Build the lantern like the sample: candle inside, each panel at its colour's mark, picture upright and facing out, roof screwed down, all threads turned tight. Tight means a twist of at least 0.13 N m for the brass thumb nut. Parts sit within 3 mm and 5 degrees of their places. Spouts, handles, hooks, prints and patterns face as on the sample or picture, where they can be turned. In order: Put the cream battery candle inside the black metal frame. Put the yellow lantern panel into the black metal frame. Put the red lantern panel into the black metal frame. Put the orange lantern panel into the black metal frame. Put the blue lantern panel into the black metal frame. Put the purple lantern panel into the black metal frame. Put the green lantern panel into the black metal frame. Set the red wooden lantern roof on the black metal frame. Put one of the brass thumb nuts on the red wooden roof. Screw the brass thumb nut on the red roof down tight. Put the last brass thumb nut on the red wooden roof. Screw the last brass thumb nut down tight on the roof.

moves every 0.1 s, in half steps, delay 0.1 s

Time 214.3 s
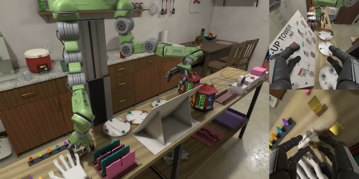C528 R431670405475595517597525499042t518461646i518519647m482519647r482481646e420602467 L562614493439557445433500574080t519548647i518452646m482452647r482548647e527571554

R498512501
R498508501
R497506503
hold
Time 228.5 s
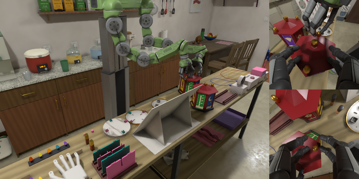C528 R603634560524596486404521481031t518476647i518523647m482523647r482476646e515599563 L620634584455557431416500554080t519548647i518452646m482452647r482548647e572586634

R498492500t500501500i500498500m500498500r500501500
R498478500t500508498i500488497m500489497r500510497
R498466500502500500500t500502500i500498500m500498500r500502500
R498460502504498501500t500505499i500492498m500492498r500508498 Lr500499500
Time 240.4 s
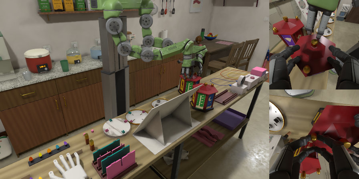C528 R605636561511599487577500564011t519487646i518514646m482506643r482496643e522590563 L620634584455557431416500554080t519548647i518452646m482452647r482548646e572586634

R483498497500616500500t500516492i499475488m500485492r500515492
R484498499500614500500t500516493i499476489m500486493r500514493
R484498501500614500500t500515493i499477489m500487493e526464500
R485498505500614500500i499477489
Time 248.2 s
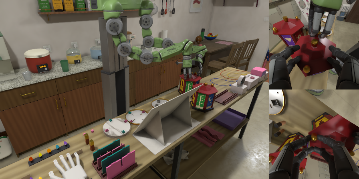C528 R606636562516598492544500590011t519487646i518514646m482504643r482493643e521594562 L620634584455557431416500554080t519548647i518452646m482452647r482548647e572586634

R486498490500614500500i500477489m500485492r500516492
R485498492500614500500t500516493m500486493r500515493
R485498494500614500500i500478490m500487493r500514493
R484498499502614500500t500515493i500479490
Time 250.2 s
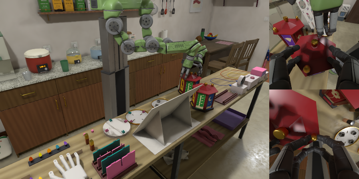C528 R598636566485599507458500409011t518487646i518514646m482504643r482493644e530572560 L620634583455557431416500554080t519548647i518452646m482452647r482548647e572586634

R496498499500498500500t501500500i500501500m500501500r500499500
R496498499500494500500t500499500i500501500m500501500
R498500498500484500500t500499500i500502500m500502500r500498500
R497500496500464500500t500498500i500502500m500502500r500498500
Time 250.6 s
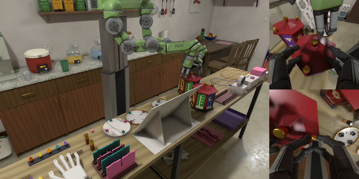C528 R598636566484598507461500408015t519484647i518516647m482506644r482491644e530572560 L620634583455557431416500554080t519548647i518452646m482452647r482548647e572586634

R497500492500442500500t500495499i500505499m500508500r500494500
R496498488500418500500i500505500m500511502r500491502e503520508 Le500502500
R498498486500400498500i500503500m500511502r500491502
R500500486500390500500t500499500m500508502
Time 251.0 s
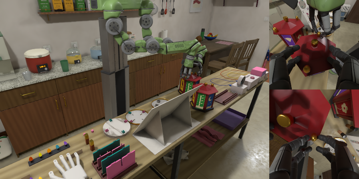C528 R598636564483599497518500402025t519479646i518520646m482516645r482483646e531576562 L620634584455557431416500554080t519548647i518452646m482452647r482548647e572586634

R504498487500388500500r500496501
R506500489500388500500
R507500491500388500500
R509498492500390500500
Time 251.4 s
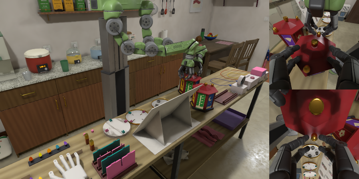C528 R599636561489599487578500437025t519479646i518520646m482520646r482480646e529580563 L620634584455557431416500554080t519548647i518452646m482452646r482548647e572586634

R511500494500390500500 Lm500500501
R512500498500388498500
R512500500500388498500
R511498502500388500500
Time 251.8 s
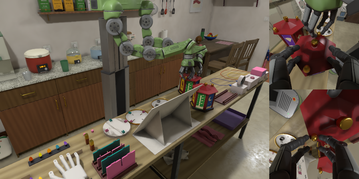C528 R602636560503599483599499513025t519479646i518520646m482520646r482479647e526588564 L620634584456557431416500554080t519548647i518452646m482452647r482548647e572586634

R511500504500388500500 Lr500500501
R509500509500388500500
R508500511500388500500 Lm500500499
R504498512500388498500
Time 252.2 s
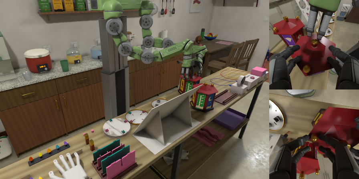C528 R605636562514599490559500581025t519479646i518520646m482520646r482479647e522594563 L620634584456557431416500554080t519548647i518452646m482452647r482548647e572586634

R502500512500388498500
R498498514500388500500
R496498515500388500500 Lr500501500
R494498513500390500500
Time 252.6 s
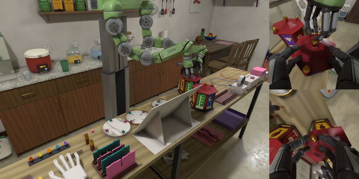C528 R606636566517598505472500596025t519479646i518520646m482519646r482479647e521596560 L620634584455557431416499554080t519548647i518452646m482452646r482548647e572585634

R492500511500388500500m500502501
R489500510500388500500
R487500508500388498500 Lm500500501
R485498505500390498500
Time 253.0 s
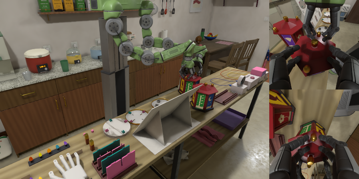C528 R604636568509599515416500555025t519479646i518520646m482521647r482479647e523595559 L620634584455557431416500554080t519548647i518452646m482452646r482548647e572586634

R483500505500392500500
R485504505500410502500 Lr500500499
R490498500500434500500
R494498499500464500500
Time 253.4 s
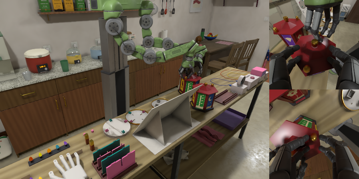C528 R601636569498598518401500487025t519479646i518520646m482521647r482479647e527592558 L620634584456557431416500554080t519548647i518452646m482452647r482548646e572586634

R496498499
Lr500500501
hold
Rt500502500i500498500m500497500r500503500
Rt500504500i500496500m500495500r500505500
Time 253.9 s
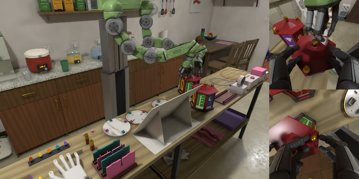C528 R601636569496598517403500477024t519480646i518520646m482520647r482479647e528592558 L620634584456557431416500554080t519548647i518452646m482452647r482548646e572586634

Rt500504500i500496500m500495500r500505500
Rt500504500i500496500m500495500r500505500
Rt500504500i500496500m500495500r500505500
Rt500499500i500496500 Lm500500499
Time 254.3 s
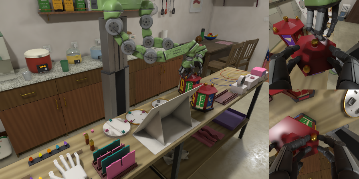C528 R601636569496598517403500477016t519484647i518516646m482514647r482485647e528592558 L620634584456557431416500554080t519548647i518452646m482452647r482548646e572586634

Rt500508497i500488496m500488495r500512495
Rt500521490i500472485m500473485r500527485
R498498500500502500500t500530483i500461474m500464474r500536474
R500498500500518500500t500527485i500464477m500471480r500529480
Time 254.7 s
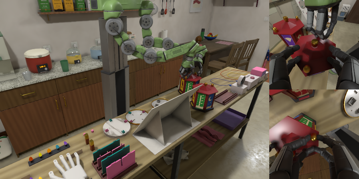C528 R601636569496598517403500478011t519486646i518513646m482505643r482495643e528592558 L620634584455557431416500554080t519548647i518452646m482452646r482548646e572586634

R504498499500542500500m500472482r500528482 Lm500500501
R506496499500574500500t500526486i500465478 Lr500499501
R510496498500598500500
R511496494500610500500
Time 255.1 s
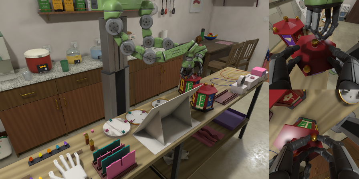C528 R603636569504598517403500526010t519486645i518513646m482505643r482495643e525593558 L620634584455557431416500554080t519548647i518452646m482452647r482548647e572586634

R509496492500614500500t500525487r500527483 Lm500499500
R507498491498616500500i500465479m500473483
R506498489498616500500 Lr500499500
R504496487500614500500
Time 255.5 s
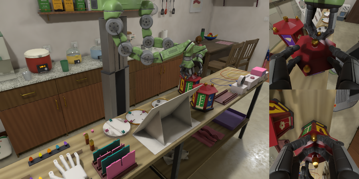C528 R605636567514598510445500584010t519486645i518513646m482505643r482495643e522595560 L620634584455557431416500554080t519548647i518452646m482452647r482548647e572585634

R500496486500614500500t499524488i500466480m500474484r500526484
R497498484500614500500e500496512
R494498485500614500500e506494511
R492496487500614500500t500523488i500467481m500475485r500525485e514488510
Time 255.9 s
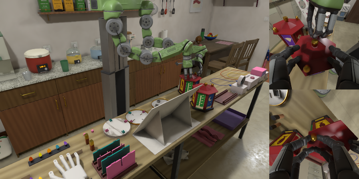C528 R606636563517598494534500594010t518487646i518513646m482505643r482495643e520594562 L620634584455557431416500554080t519548647i518452646m482452647r482548647e572586634

R490498487500616500500t501522489i500468482m500476486r500524486e514476510 Le500506500
R486498490500616500500i500469482m500477486
R485498492500614500500r500523486
R483498497500614500500t500521490i500470483m500478487r500522487
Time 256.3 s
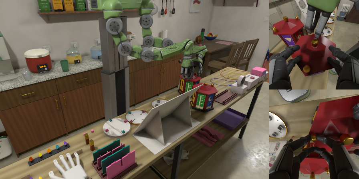C528 R603636561507598484593500538010t519487646i518513646m482505643r482495643e523589564 L620634584455557431416500554080t519548647i518452646m482452647r482548647e572586634

R484498499502616500500i500470484
R484498503502616500500m500479487
R485498505500614500500t500520490i500471484
R485498506500614500500m500479488r500521488
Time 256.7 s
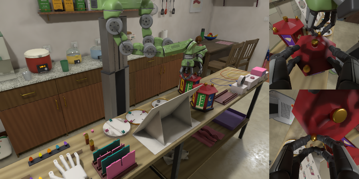C528 R600636561494598484594500466011t519486646i518513646m482505643r482495643e526582564 L620634584455557431416500554080t519548647i518452646m482452647r482548647e572586634

R487498510502614500500
R490498512502616500500e518466489 Le500506500
R492498513500616500500e515484490
R494498513500616500500e508496489
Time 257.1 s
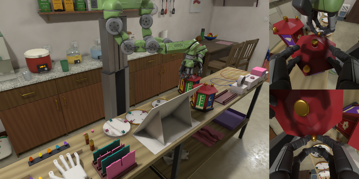C528 R598636563483598495529500404011t519486646i518513646m482505643r482495643e531573562 L620634584455557431416500554080t519548647i518452646m482452647r482548647e572586634

R498498514500610500500t500520491i500472485m500480488
R500498512500592500500e500494490
R499498508500568500500e497496492 Le500508500
R499498504500538500500t500519491m500480489r500520489
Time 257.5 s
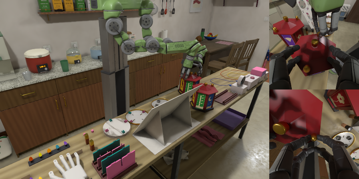C528 R598636566484598506463500407011t519486646i518513646m482505643r482495643e530572560 L620634584455557431416500554080t519548647i518452646m482452647r482548647e572586634

Rt500518491i500473486m500481489r500519489
Rt500518492i500474487m500482490r500518490
Rt500517492m500483490
Rt500513494i500480491m500487493r500513493
Rt500505498i500493497m500495498r500505498
R498498498500498498500t500499500i500501500m500501500r500499500 Lm500500501
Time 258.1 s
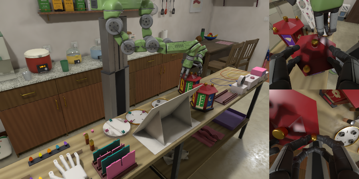C528 R598636566484598507458500409012t519486646i518514646m482505643r482494643e530572560 L620634584455557431416500554080t519548647i518452646m482452647r482548647e572587634

R498498498500492500500t500499500r500499500
R495498497500484500500t500498500i500501500m500501500r500499500
R495500495500464500500t500498500i500501500m500502500r500498500 Lm500501500
R497500492500442500500t500495500i500505500m500507501r500493501
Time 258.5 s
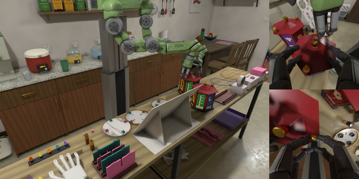C528 R597636566483598505471500404017t519483646i518516647m482507644r482492644e530572561 L620634584456557431416500554080t519548647i518452646m482452647r482548647e572587634

R496498490500418500500m500510502r500490502
R498498486500400500500i500505500m500510502r500490502e500524510
R500500486500392500500i500502500m500508501e496534511 Le500494500
R502500488500390500500m500505501r500496501
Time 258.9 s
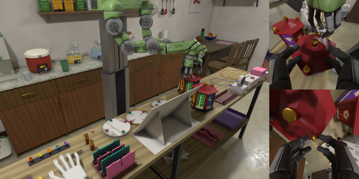C528 R598636563483598495528500404025t519479646i518521646m482517646r482482646e531574562 L620634584456557431416500554080t519548647i518452646m482452647r482548646e572587634

R506498489500390500500
R508500489500388500500 Lm500501500
R509500491500388500500r500499500
R509500494500390500500
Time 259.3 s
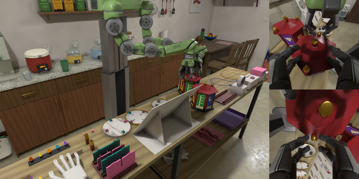C528 R600636561492599485589500453026t519479646i518521646m482520646r482480646e528582564 L620634584456557431416500554080t519548647i518452646m482452647r482548647e572585634

R512498498500390500500
R512500500500388500500 Lr500499500
R511500502500388500500
R511498506500390500500
